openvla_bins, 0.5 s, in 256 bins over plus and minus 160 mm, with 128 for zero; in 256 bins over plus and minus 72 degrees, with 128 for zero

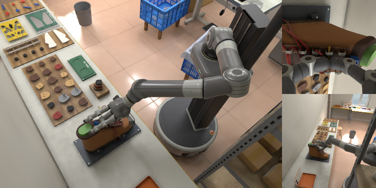R -183 151 1030, -67 63 39, -53 -4 -85, 0, tips 0 -11 158, 30 105 171, 0 8 160, -30 105 171. Base. Camera 1128, 5 -57 -82

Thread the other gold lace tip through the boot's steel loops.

130 132 126 122 124 116 0 128 128 128 128 128 128 128 128 128 128 128 128 128 128 128
